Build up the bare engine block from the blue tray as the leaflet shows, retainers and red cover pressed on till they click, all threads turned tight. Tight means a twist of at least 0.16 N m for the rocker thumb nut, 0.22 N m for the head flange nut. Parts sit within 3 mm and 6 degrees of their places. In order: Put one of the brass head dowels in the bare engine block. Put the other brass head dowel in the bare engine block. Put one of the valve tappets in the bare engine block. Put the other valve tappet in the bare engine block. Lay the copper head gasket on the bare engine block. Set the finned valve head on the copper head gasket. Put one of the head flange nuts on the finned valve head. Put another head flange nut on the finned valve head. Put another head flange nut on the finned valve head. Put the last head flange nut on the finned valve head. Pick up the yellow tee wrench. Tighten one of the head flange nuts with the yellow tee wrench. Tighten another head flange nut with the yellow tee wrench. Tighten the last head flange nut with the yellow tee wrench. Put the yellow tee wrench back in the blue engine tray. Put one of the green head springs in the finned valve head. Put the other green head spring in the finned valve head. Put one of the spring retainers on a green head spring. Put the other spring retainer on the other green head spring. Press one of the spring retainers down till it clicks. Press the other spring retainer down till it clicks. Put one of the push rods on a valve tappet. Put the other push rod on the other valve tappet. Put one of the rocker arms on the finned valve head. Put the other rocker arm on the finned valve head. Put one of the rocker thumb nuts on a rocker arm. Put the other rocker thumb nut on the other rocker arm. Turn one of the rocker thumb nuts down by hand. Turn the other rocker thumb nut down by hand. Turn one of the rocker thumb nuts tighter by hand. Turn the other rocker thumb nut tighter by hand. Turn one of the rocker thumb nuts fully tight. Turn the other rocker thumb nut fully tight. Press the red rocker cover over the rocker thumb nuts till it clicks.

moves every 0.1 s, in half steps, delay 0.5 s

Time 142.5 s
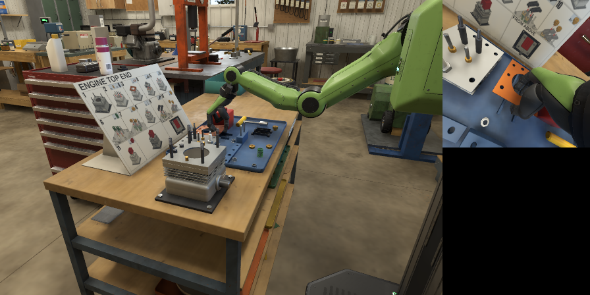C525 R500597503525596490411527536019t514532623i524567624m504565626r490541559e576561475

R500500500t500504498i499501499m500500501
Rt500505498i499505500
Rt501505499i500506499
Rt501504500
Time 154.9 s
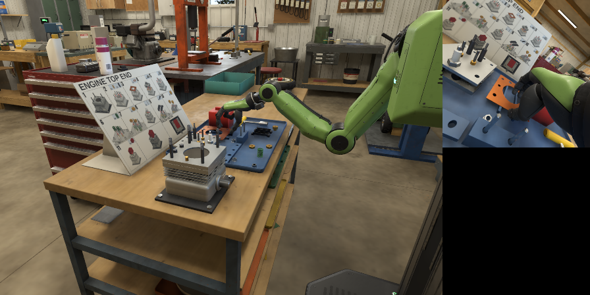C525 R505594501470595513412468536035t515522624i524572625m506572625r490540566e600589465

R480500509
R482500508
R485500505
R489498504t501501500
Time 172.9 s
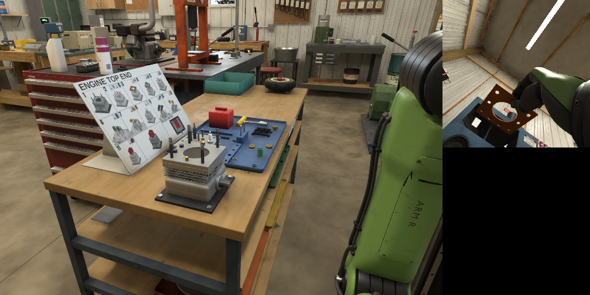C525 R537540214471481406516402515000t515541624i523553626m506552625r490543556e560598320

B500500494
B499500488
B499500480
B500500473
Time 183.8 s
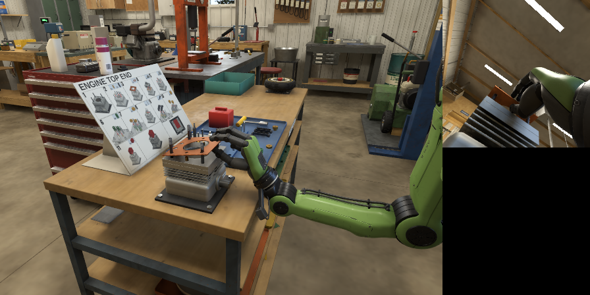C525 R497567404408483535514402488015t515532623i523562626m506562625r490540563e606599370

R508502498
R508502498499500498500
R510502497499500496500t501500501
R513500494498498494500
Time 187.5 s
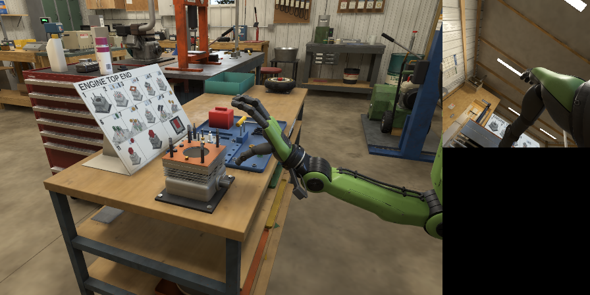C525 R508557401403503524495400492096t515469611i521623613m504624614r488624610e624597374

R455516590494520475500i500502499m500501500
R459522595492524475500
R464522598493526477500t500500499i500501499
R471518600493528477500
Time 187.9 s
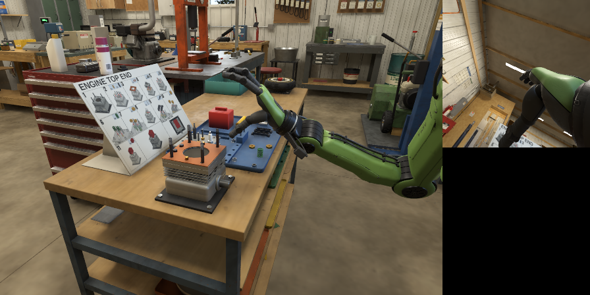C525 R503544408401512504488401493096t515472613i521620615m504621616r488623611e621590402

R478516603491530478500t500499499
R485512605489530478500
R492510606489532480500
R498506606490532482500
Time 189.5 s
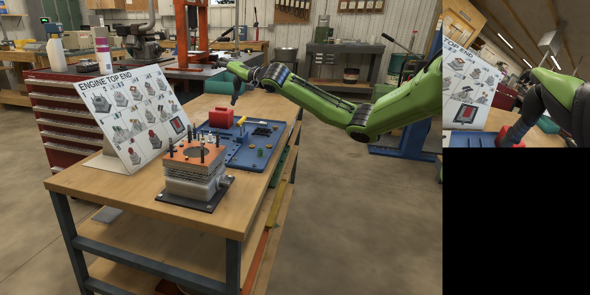C525 R504550497452570554459428557096t514473614i521621614m504622616r488623611e601563434

R573482557482534497500
R575482552483534499500
R575482545483534499500
R575484539481534500500
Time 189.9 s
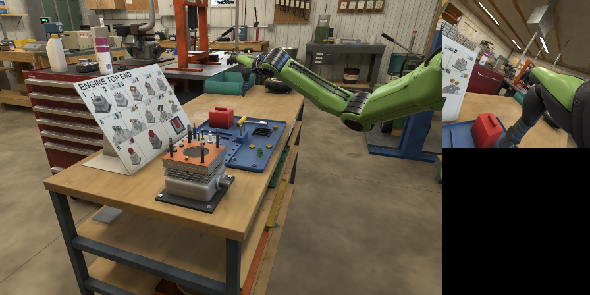C525 R515548511467577554471437572096t514473614i521621614m504622616r488623611e599558437

R577484532481534500500
R578486528482534502500
R578488521482532502500
R578490515480532502500
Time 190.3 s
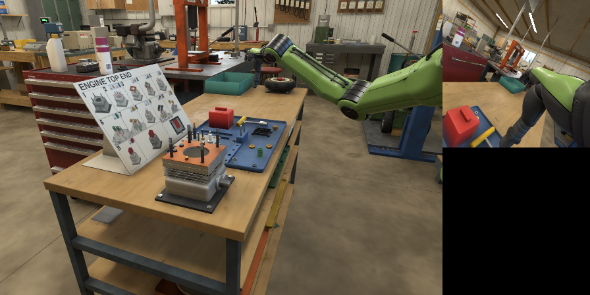C525 R530544523481584551490447584096t514473614i521621614m504622616r488623611e598551441

R577490511480532504500
R575490505480532504500
R576492501478532505500
R575492497478532505500
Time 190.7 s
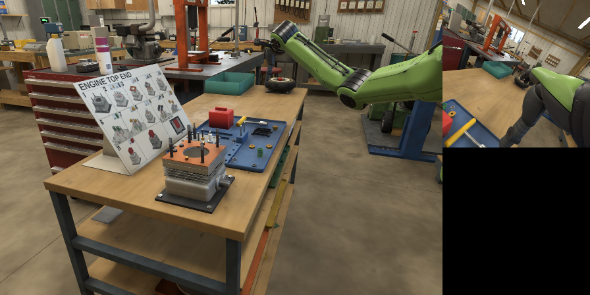C525 R548541530492591540515462591096t514473614i521621614m504622616r488623611e598542444

R571494492478530505500
R563504488479530507500
R554518485481532506500
R542530487487530504500
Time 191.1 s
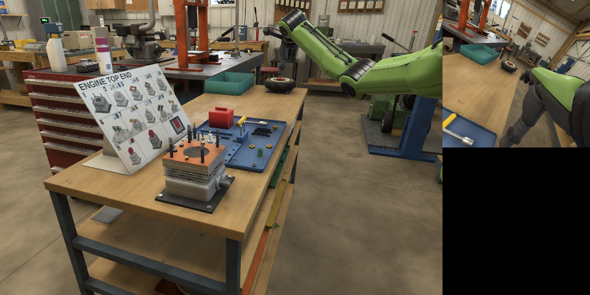C525 R563540531497596528535475590096t514473614i521621614m504622616r488623611e599537446

R527538491492524502500
R511534496496516501500
R503518497
hold
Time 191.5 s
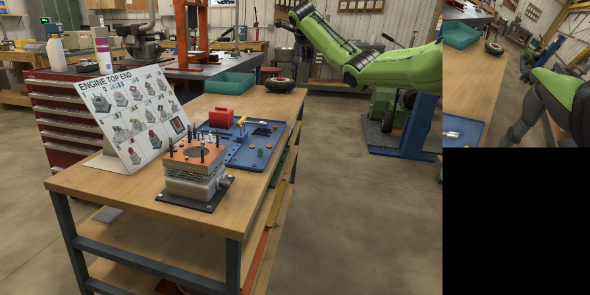C525 R577540529496599513556491582096t514473614i521621614m504622616r488623611e600531448

hold
hold
R500500500500500500500
hold
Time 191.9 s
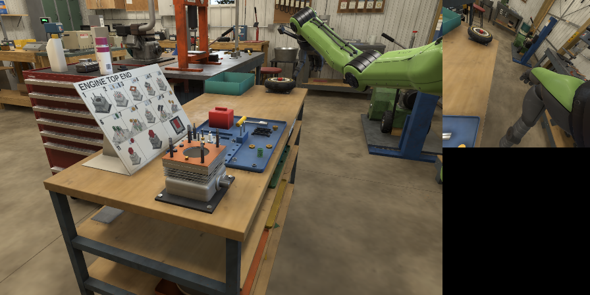C525 R582547528496600508569496573096t514473614i521621614m504622616r488623611e601531448

B500500504
B500500512
B500500521
R497500497 B500500530
B500500538
R497500497 B500500545
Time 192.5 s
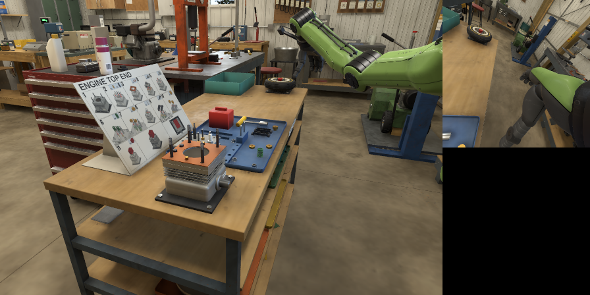C525 R582547528497600508569496573096t514473614i521621614m504622616r488623611e601532448

B500500552
R497500499 B500500559
B500500564
B500500569
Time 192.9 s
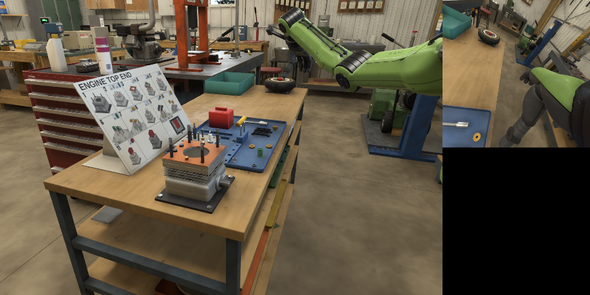C525 R567547525496600508564496577096t514473614i521621614m504622616r488623611e594532447

R499498498 B500500574
B500500578
R499498498500498500500 B500500581
B500500583
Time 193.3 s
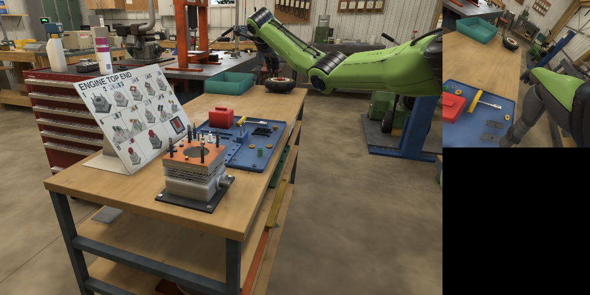C525 R529547513494600507548496588096t514473614i521621614m504622616r488623611e569532441

B500500584
R499500498 B500500585
B500500583
B500500582
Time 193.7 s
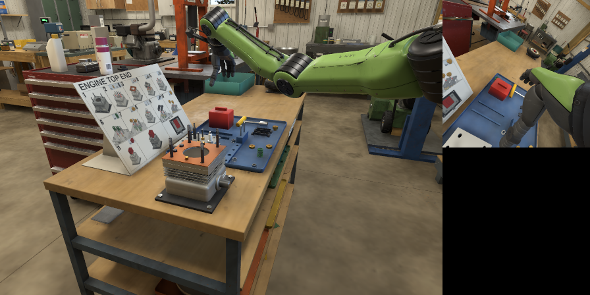C525 R487547490493600506526496596096t514473614i521621614m504622616r488623611e542532428

B500500579
B500500577
B500500571
B500500566
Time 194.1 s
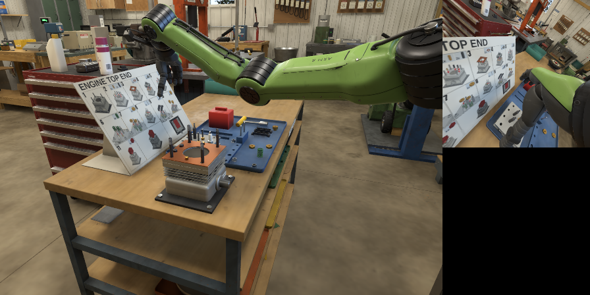C525 R453547458492600504504496600096t514473614i521621614m504622616r488623611e523532413

R501498502 B500500561
R501498502 B500500555
B500500547
R503498501 B500500540
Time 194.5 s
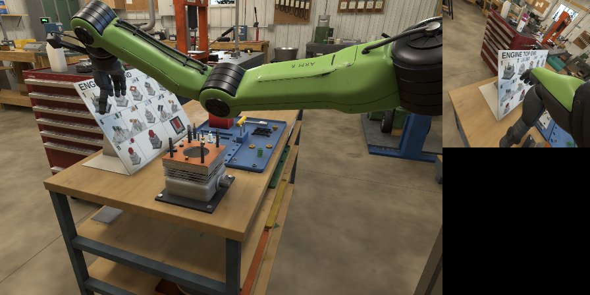C525 R425547418492600502481496598096t514473614i521621614m504622616r488623611e503532390

B500500531
R501500504 B500500523
R501500504500500500500 B500500515
R501500504500502500500
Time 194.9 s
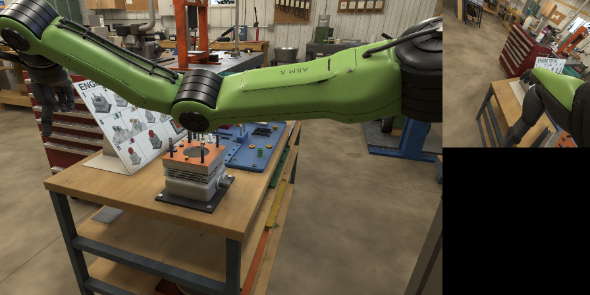C525 R410547384491600501464496593096t514473614i521621614m504622616r488623611e492532369

B507500501
B521500499
B537500499
R493504490 B549500500
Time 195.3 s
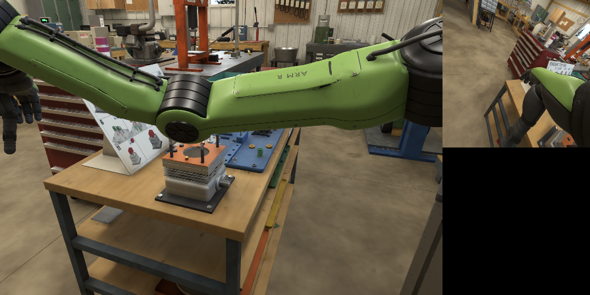C525 R406547367491600500456496590096t514473614i521621614m504622616r488623611e488532357

B556500500
B557500500
R503498501500500500500 B553500499
B544500499
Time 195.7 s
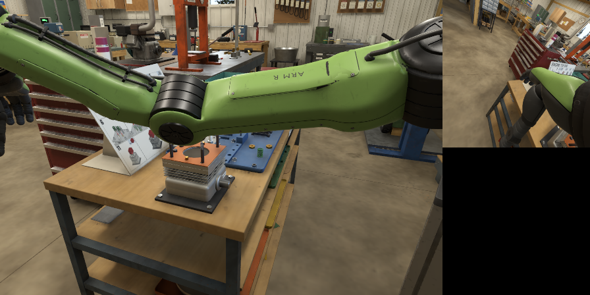C525 R403546363491600499457497590096t514473614i521621614m504622616r488623611e485532353

B531500500
B515500500
B503500496
B499500487
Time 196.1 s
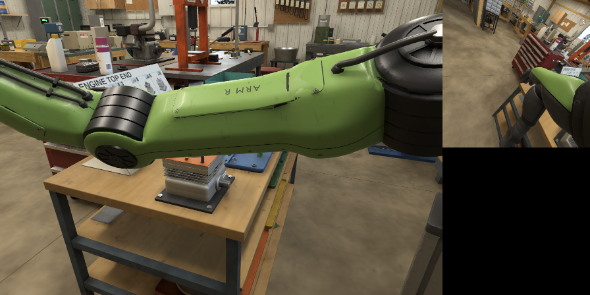C525 R386547344491600500457496590096t514473614i521621614m504622616r488623611e470532336

B499500474
R498502501 B500500463
R496502501 B500500453
B500500444
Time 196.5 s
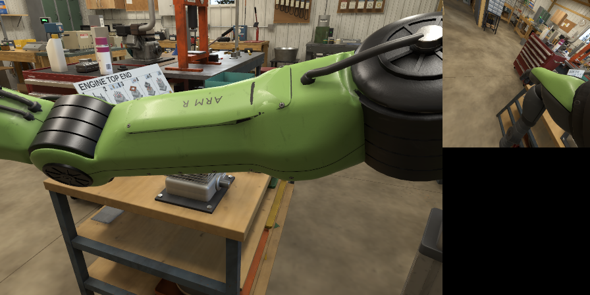C525 R379547335492600500457496590096t514473614i521621614m504622616r488623611e461532326

R503498503 B500500436
R503498503 B500500430
B500500425
B500500421
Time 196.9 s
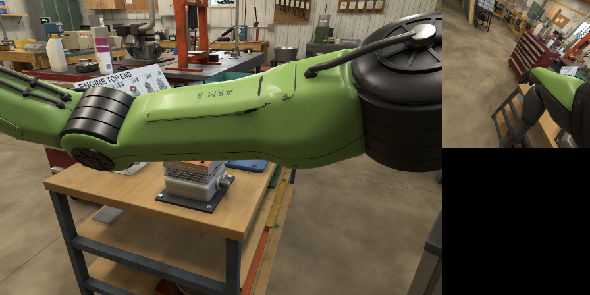C525 R385547357491600501466496594096t514473614i521621614m504622616r488623611e466532339

B500500420
B500500420
B500500422
B500500426
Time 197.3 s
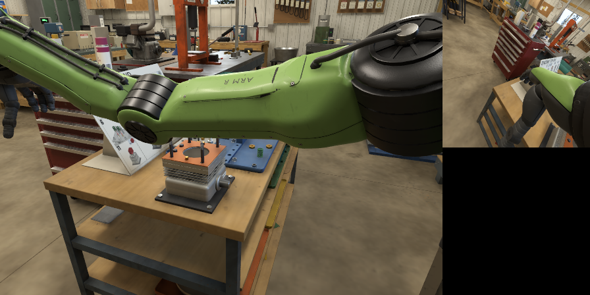C525 R400547391492600502483496599096t514473614i521621614m504622616r488623611e474531356

B500500432
B500500438
B500500446
B500500456
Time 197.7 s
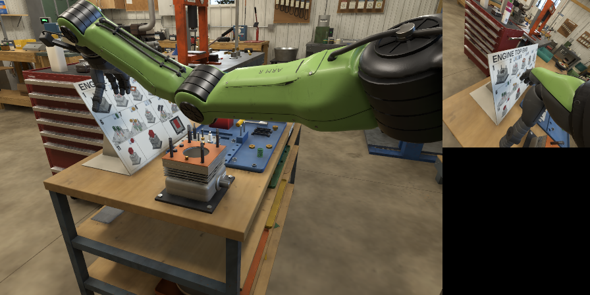C525 R430547432493600504507496600096t514473614i521621614m504622616r488623611e493531380

R499500496 B500500466
B500500477
R497500497 B500500489
R497500497
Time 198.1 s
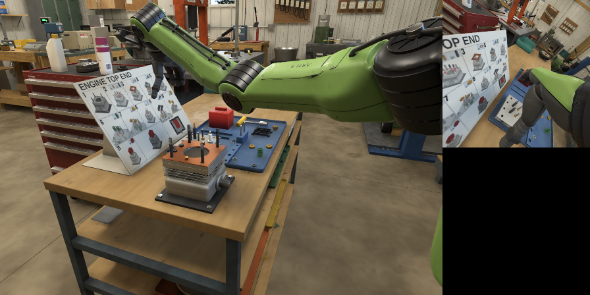C525 R461547460493600505526497596096t514473614i521621614m504622616r488623611e514531397

hold
hold
hold
R498520501499500498500
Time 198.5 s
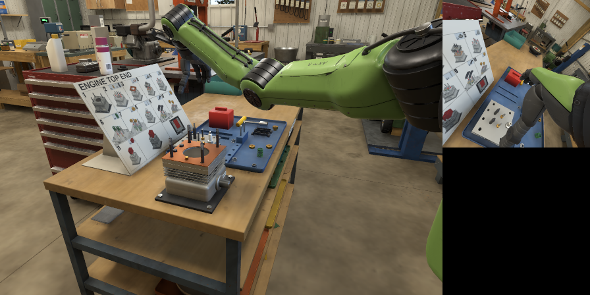C525 R477547470494600506535497594096t514473614i521621614m504622616r488623611e526531404

R495544504499500496500
R493570504498502494500
R496584506498502492500
R499592504498502492500
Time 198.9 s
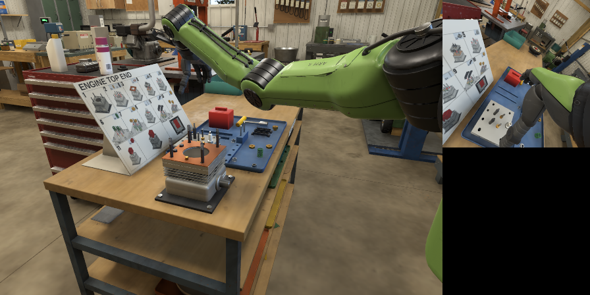C525 R477547470494600506535496594096t514473614i521621614m504622616r488623611e526532404

R505590503498502492500
R508590499498502492500
R510586499498502492500
R510570499498500494500
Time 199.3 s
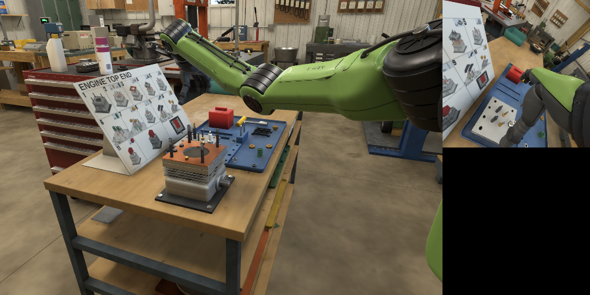C525 R476561471498600505536496593096t514473614i521621614m504622616r488623611e525536402

R510548499499500496500
R506524498
hold
hold
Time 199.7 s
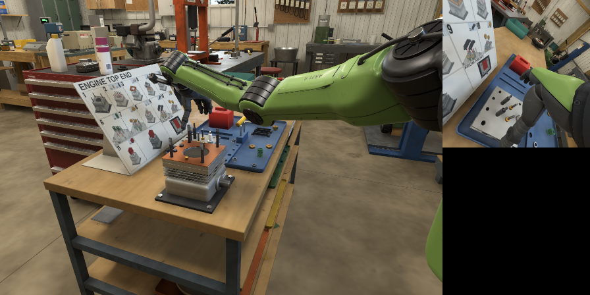C525 R477578471503600503537496593096t514473614i521621614m504622616r488623611e525540401

hold
R502500499
hold
R502500499500500500500
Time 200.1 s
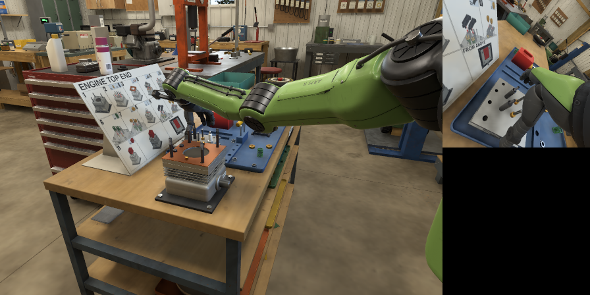C525 R479587471506600502537496593096t514473614i521621614m504622616r488623611e525544399

hold
R500498500
hold
R497508499
R495526497503500501500
R493540498503498503500
R496544499
R497536499
R499524498
R500512500
